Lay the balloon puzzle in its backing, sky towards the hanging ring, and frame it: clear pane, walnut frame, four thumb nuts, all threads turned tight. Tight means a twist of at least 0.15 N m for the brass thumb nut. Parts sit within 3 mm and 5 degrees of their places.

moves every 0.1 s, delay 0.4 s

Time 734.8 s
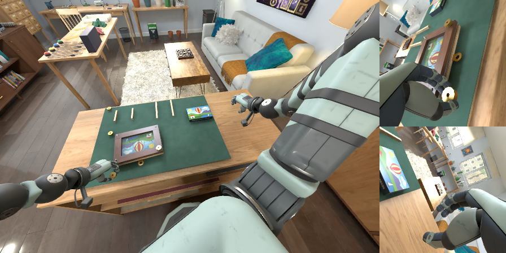C552 R559608367506591540454467582039t513513605i520565605m505565606r492534555e568511300 L422629291500600500465500406019t513477604i520445605m506445604r492464547e398527225 E466552

L493514521500479500500
L497520509501490500500
L499518501501497500500
L499509498
hold
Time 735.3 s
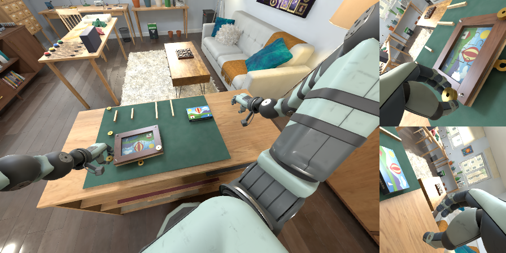C552 R559608367506591540454467582039t513513605i520565605m505565606r492534555e568511300 L418622306501600499507499400019t513477604i520445605m505445604r492464547e408521235 E466552

hold
hold
L501502499
L502505499
L502504499
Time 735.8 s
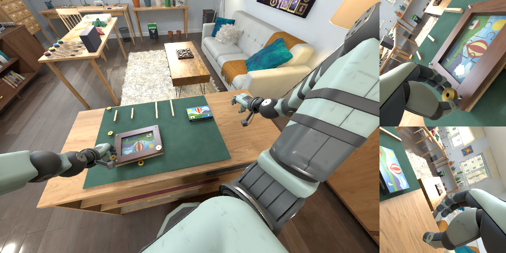C552 R559608367506591540454467582039t513513605i520565605m505565606r492534555e568511300 L417629308501600500517500401019t513477604i520445605m505445604r492464547e408525241 E466552

hold
hold
hold
L499501499
L499504499500501500500
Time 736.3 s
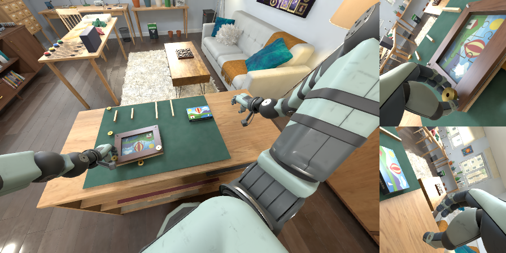C552 R559608367506591540454467582039t513513605i520565605m505565606r492534555e568511300 L418631308501600500516499401019t513477604i520445605m505445604r492464547e408526242 E466552

L499505499500508500500
L499504499500515500500
L499503498500512500500
hold
hold
hold
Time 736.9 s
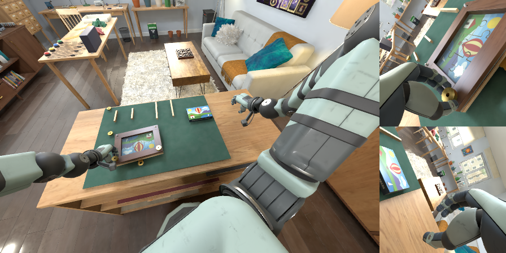C552 R559608367506591540454467582039t513513605i520565605m505565606r492534555e568511300 L417632309501600499512499401019t512477604i520445605m505445604r492464547e407527242 E466552

L500500499500522500500
L500500499500544500500
L500500498501551499500
L500500499501552499500t501488497i500506499m501505499
L500500499500553500500
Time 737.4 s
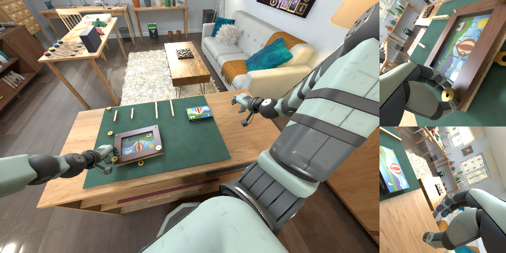C552 R559608367506591540454467582039t513513605i520565605m505565606r492534555e568511300 L417633309500600499501499400019t513477604i520445605m504445604r492464547e405529241 E466552

L500500499500553500500
L500500499500553500500
L500500498500553500500
L500500498500552500500
L500500498500552500500
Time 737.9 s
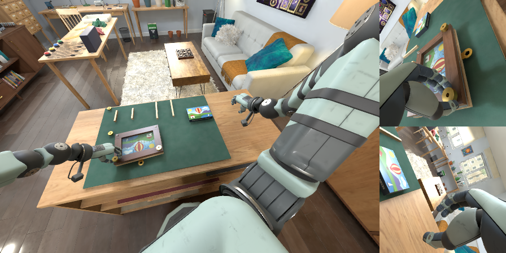C552 R559608367506591540454467582039t513513605i520565605m505565606r492534555e568511300 L417633309500600500422500438019t513477604i520445605m505445605r492464547e401536244 E466552

L500500499500552500500
L500500499500552501500
L500500499500553501500e532516525
L501500499500552500500
L501500499500553500500
